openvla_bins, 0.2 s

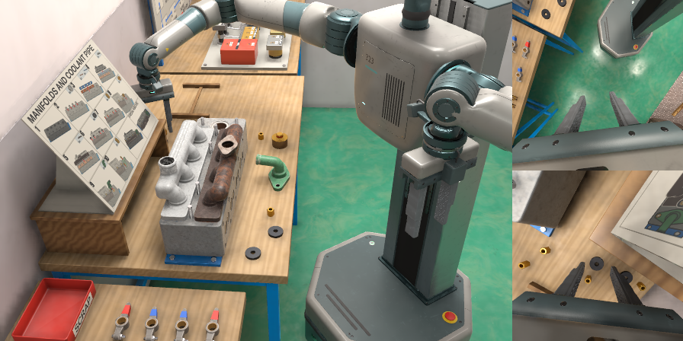R -314 -130 1727, 5 79 61, -94 24 -23, 62. L 314 96 983, 4 80 60, 88 -31 35, 58. Base. Camera 970, -4 -80 -60

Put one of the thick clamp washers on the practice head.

128 128 128 128 128 128 123 128 128 128 128 128 128 115 128 128 128
